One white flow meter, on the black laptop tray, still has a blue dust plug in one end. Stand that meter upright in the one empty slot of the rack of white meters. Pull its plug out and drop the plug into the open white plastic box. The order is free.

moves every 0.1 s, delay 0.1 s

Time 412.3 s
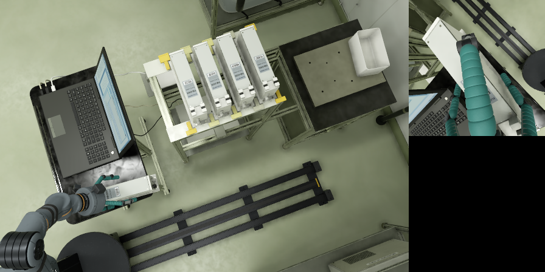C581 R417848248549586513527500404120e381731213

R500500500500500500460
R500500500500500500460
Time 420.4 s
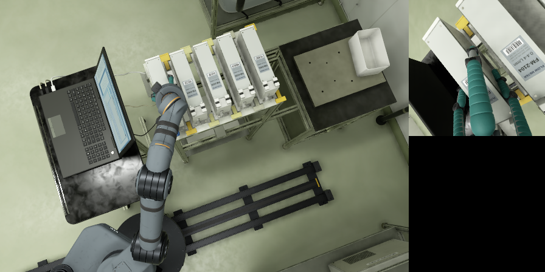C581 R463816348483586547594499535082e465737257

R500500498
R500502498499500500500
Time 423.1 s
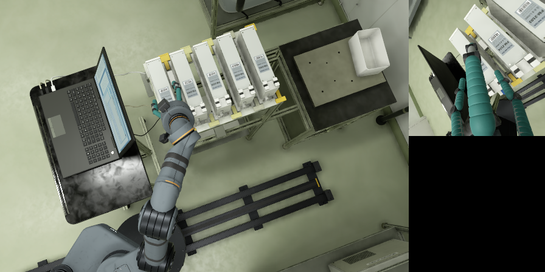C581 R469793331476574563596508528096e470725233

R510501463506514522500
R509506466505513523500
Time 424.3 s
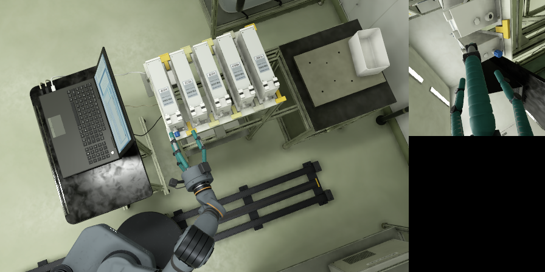C581 R477811299460523589541591495096e493737214

R500526490501505525500
R500524492502505524500
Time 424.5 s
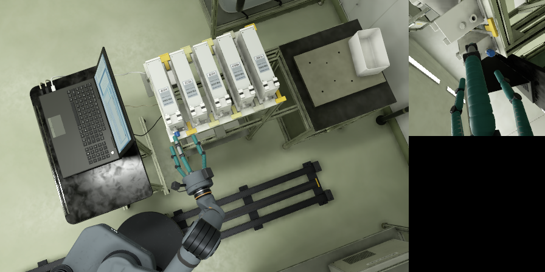C581 R477817297461515591522597494096e498746218

R501521493502505521500
R501517494501503516500
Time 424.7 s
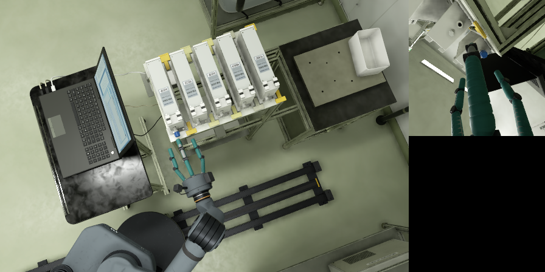C581 R477823295463505593501600495096e502761223

R500513495501502512500
R500507497500502507500
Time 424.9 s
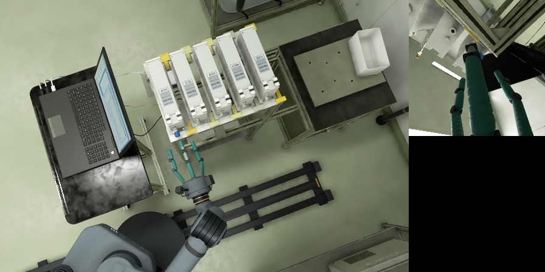C581 R477825294464501593493600496096e503764223

hold
hold
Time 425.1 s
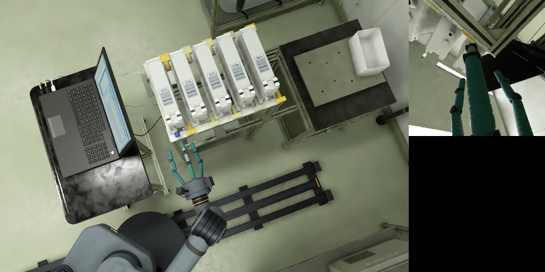C581 R477827293465500594489599496096e503768224

hold
hold
R500500501
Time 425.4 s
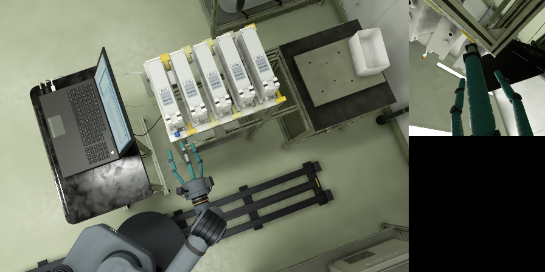C581 R477827293465500594489599496096e503767224

hold
R500500501
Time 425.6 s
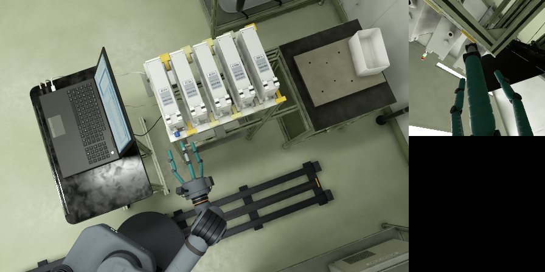C581 R477827294465500594489599496096e503767224

hold
hold
R500500503501500500460
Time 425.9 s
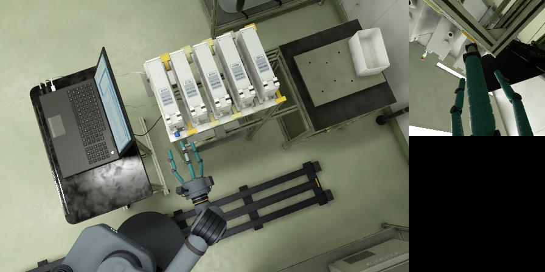C581 R477827294465500594489599496096e503767224

R500501506501500500460
R498502510500500500460
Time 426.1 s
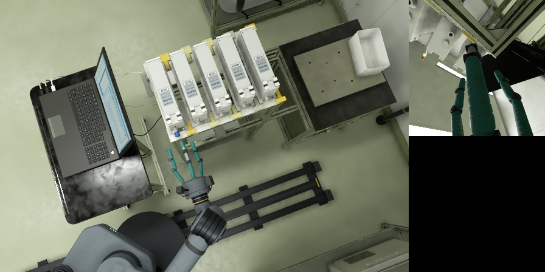C581 R477827295465499594489599497088e503768225

R496502513500500500460
R494503515500500500460
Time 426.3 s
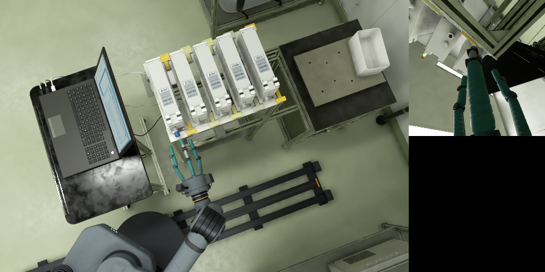C581 R477827297465499594489599496076e503768226

R494504515500500500467
R495504514
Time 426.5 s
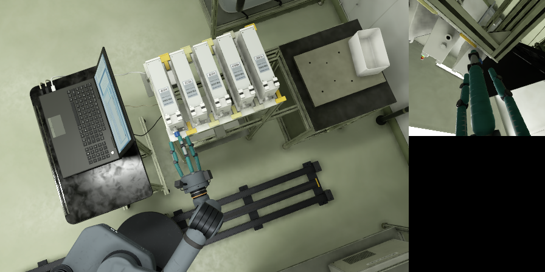C581 R475828301465499594489599497054e500770230

R496503511
R497502508
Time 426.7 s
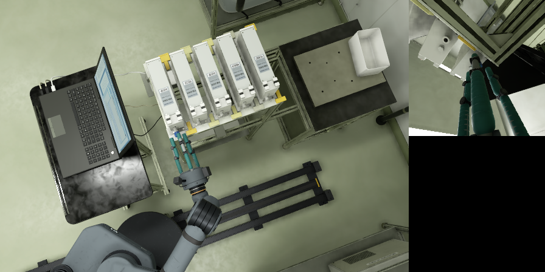C581 R474829303465499594489599497040e500770231

R498502506
R499501503
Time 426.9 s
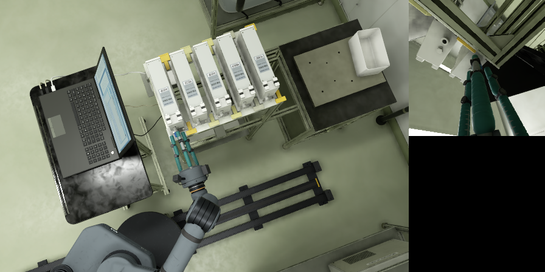C581 R474829305465499594489599497039e499771234

hold
hold
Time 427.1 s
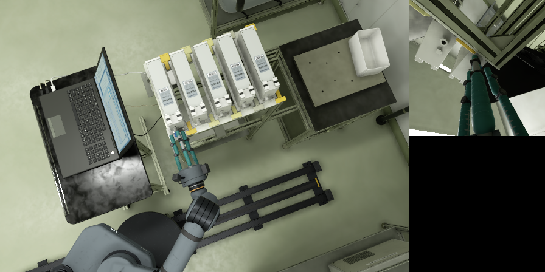C581 R474829306465499594489599497039e499771234

hold
hold
R500500500500500500461
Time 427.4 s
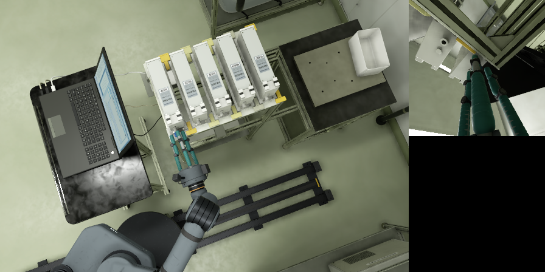C581 R474829305465499594489599497039e499771234

hold
hold
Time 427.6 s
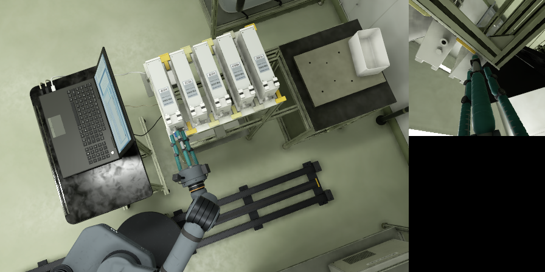C581 R474829305465499594489599497030e499771234

hold
hold
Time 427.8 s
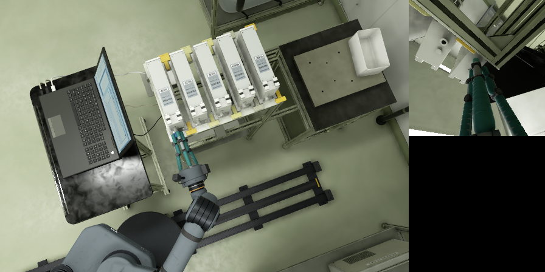C581 R473829305465499594489599497020e499771234

hold
hold
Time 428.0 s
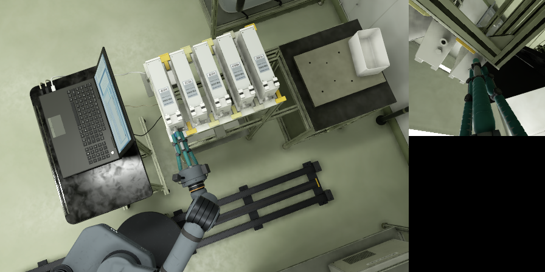C581 R473829305465499594489599497020e499771234

hold
R501500499
R502500497
R503500494
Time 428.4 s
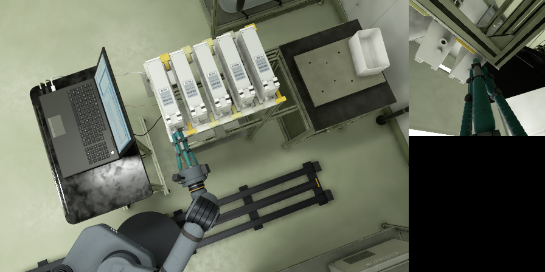C581 R473829305465499594489599497020e499771234

R503500492
R503500490
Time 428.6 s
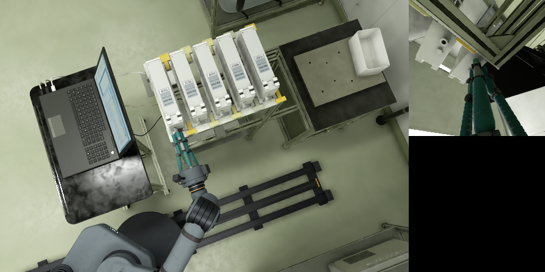C581 R474829305465499594489599497020e499771233

R504499487
R505499484
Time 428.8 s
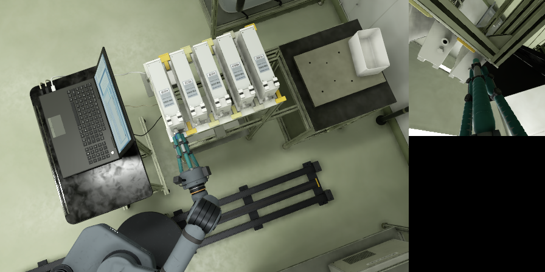C581 R475829303465499594489599496020e500771232

R507500481
R508500480
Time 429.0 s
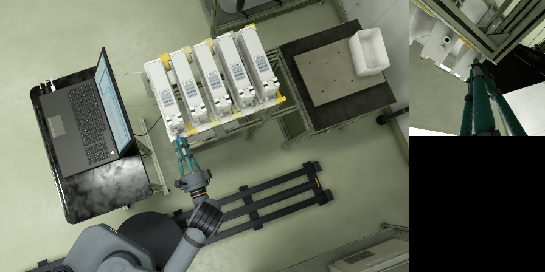C581 R476829298465499594489599496020e503771227

R507500481
R504500486
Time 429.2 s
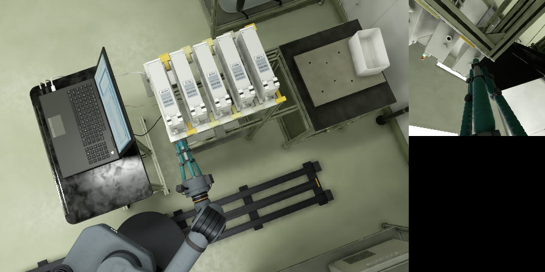C581 R478829293465499594489599497020e505771223

R502501494
hold
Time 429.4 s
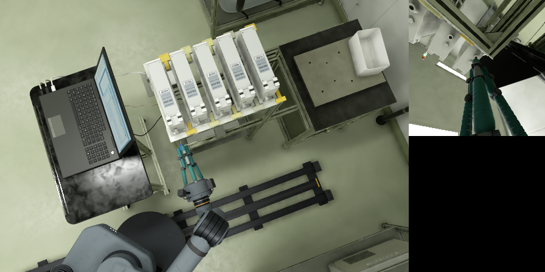C581 R479829291465499594489599497020e505771222

R500500501
hold
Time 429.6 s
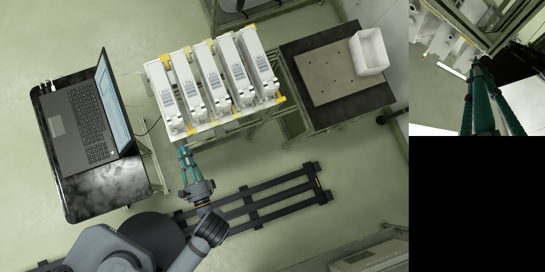C581 R479829291465499594489599497020e506771222

B501499500
B504497500
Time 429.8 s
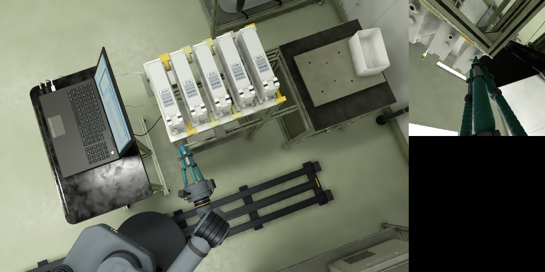C581 R479829291465499594489599497020e506771222

B508494500
B512490500
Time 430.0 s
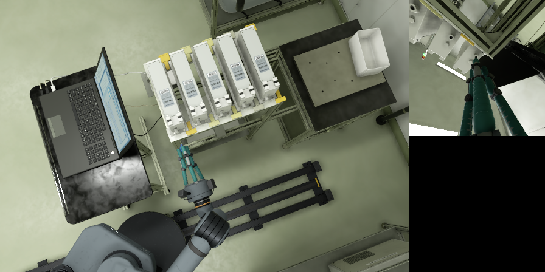C581 R479829291465499594489599497020e506771222

B517486500
B521483501
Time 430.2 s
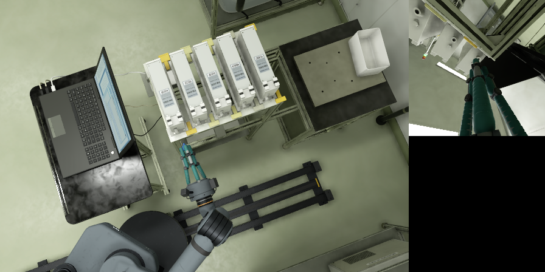C581 R484829293465499594489599497020e512771224

B525480501
B528477500
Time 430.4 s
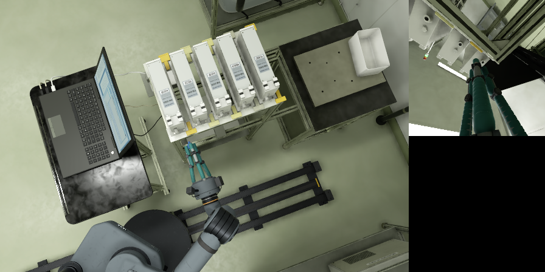C581 R488829294465499594489599497020e515771226

B531474500
B535472501
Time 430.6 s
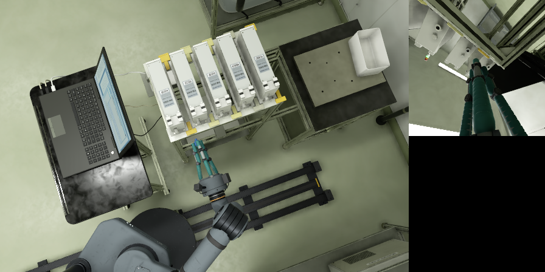C581 R495829297465499594489599497020e522771228

B539469501
B541466500
